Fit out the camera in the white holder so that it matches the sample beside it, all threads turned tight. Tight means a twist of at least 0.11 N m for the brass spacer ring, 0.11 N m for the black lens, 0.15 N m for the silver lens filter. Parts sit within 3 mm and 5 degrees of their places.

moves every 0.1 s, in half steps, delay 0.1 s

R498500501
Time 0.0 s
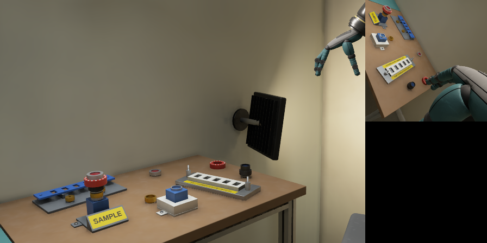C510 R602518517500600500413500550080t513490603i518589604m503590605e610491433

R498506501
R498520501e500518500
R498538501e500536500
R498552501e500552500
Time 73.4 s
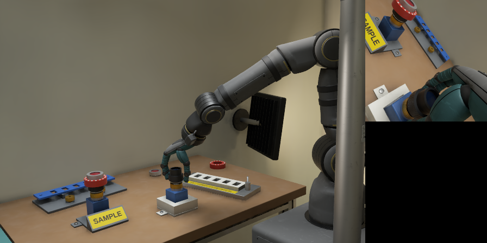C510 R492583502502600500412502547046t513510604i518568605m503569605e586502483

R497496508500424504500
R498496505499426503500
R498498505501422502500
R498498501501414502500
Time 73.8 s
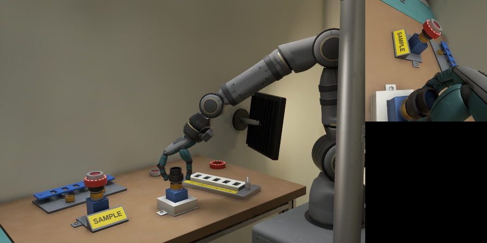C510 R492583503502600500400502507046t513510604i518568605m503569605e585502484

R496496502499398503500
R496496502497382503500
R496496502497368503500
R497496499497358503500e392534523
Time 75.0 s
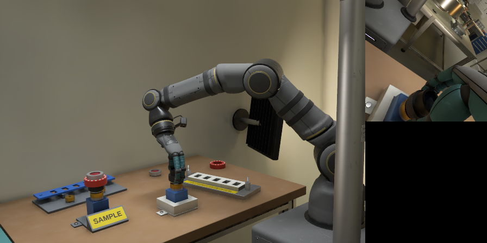C510 R491582503499600501553501415042t513512605i518566605m504566605e546521493

R502500499499412498500t500505500i500495500m500495500
Rt500504500i500495500m500495500
R501498502500480500500t500499500i500499500m500495500
R501498502500500500500t500504499i500497499m500499499
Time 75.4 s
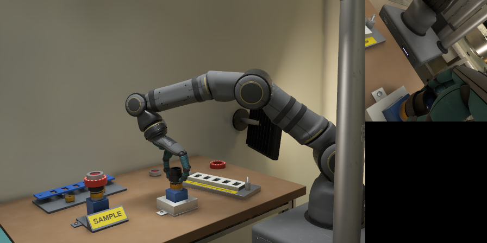C510 R491583503500600500580500440036t513514605i518563606m504562606e542525492

R501500502500532500500t500512498i500492499m500497499
R501500502500568500500t501520495i500488497m500495498
R501498502500604500500t501521495i500487497m500494498
R501498502500626500500t502521495i499486497m500492498
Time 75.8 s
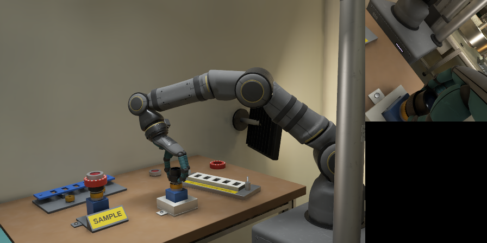C510 R491583503500600500561500421033t513516604i518562605m503562605e544522493

R501498502500640500500
R501498502498644501500
R499498503498646501500
R500498504498646501500
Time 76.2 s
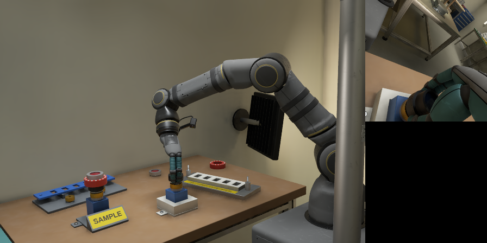C510 R491583503500600501489501401033t513516604i518562605m503561605e556513493

R500498504500646500500
R502498504500644500500
R502498504500634500500
R502500504499620503500
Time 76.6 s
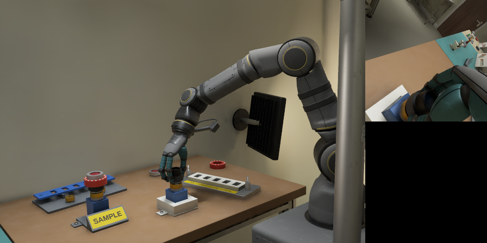C510 R491583503501600500421501438033t513516604i518562605m503561605e573505488

R502498504499602503500
R502498504501584502500
R500498504501570502500
R500500504501560502500
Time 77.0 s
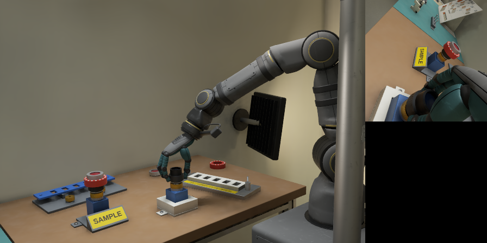C510 R491583503501600500401501485033t513516604i518562605m503561605e583502485

R502500504500554500500
R501500502500552500500
R501500502500552500500
R501500502500552500500
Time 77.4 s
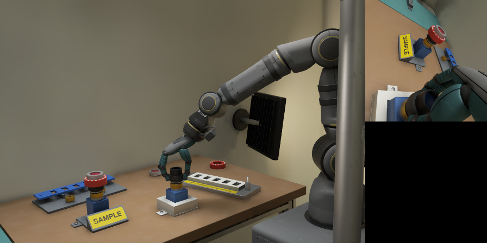C510 R491583503500600500401500515033t513516604i518562605m503561605e586502484

R501500502500552500500
R502500504500552500500
R502500504500554500500
R500498504500556500500
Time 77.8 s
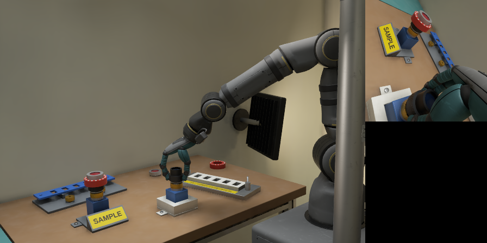C510 R491583503500600500409500542033t513516604i518562605m503561605e586502483

R502500504500562500500
R502500504500572500500
R502500504500588500500
R502500504502606499500
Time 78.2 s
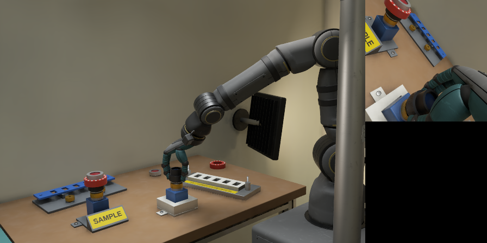C510 R491583503501600499431501572033t513516604i518562605m503561605e582502482

R502500504503622501500
R501500502503632501500e405526487
R501500502503634501500
R501500502500634500500
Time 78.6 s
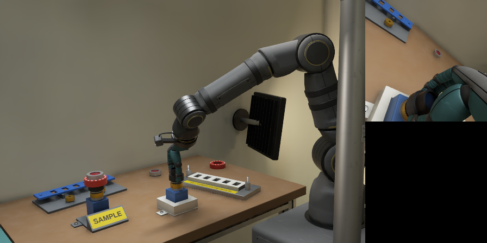C510 R491583503500600500492500600033t513516604i518561605m503561605e569505481

R503500501500636500500
R503500501500638500500
R502500499499636498500
R502500499499626498500t501516497i500489498m501495499
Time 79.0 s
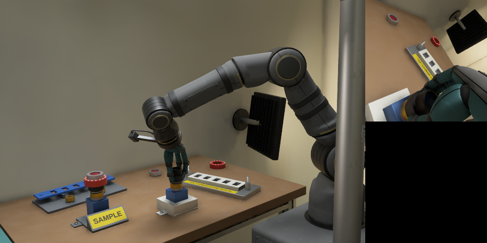C510 R491583503499600500562501579033t513516604i518561605m503561605e553514480

R502500499499594498500t500505499i500496499m500498499
R503498501499558498500t500499500i500501500m500501500
Rt500499500
Rt500499500i500502500m500502500
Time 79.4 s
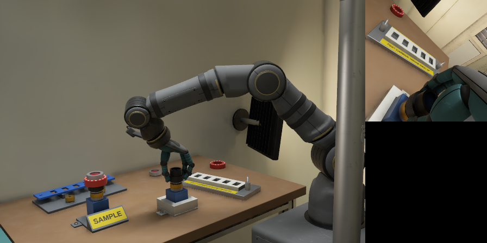C510 R492583503500600500588500547036t512513604i518562606m503562605e546519482

Rt501499500i500503500m500503500
Rt501496500i500506500m500506500
R501500502t501495500m500506500
Rt500497500
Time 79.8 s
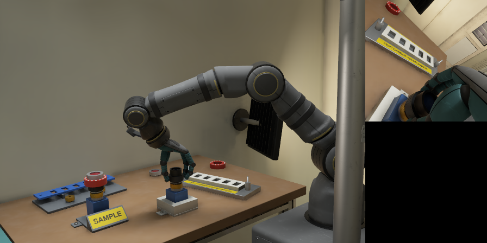C510 R492583503500600500589500546045t513510604i518568606m503567605e546520482

Rt499500500
R500500500500482500500
R501498502500450500500t500501500
R501498502500412500500
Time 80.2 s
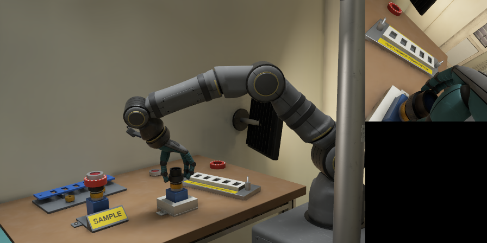C510 R491583503500600500585500553047t512509604i518569606m503569605e547519481

R501498502500382500500
R501498502500364500500
R501498502500356500500
R500498500500354500500
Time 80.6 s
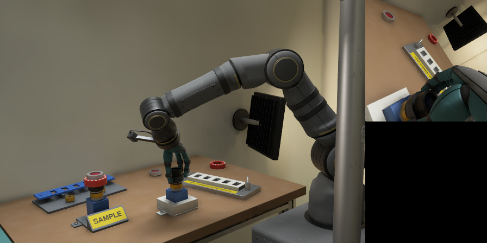C510 R491583503500600500532500595047t513509604i518569606m503569605e560510480

R500498500500354500500
R502498499500354500500
R503498501500354500500
R503498501501362502500
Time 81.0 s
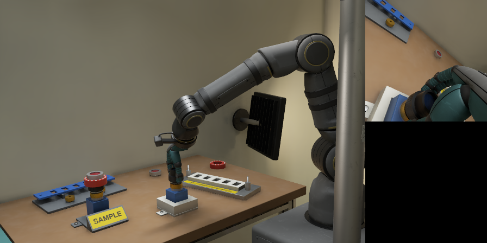C510 R491583503501600499453501588047t513509604i518569606m503569605e577503482

R503498501499376503500
R501498502499392503500
R500496504499408503500
R496496506499418503500
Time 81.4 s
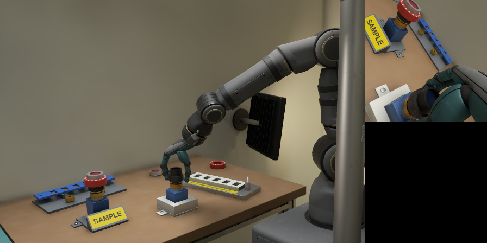C510 R492583503502600499410502543047t513509604i518569606m503569605e586502483

R496496506499424503500
R498498505501424502500
R497498503501418502500
R498498501499406503500
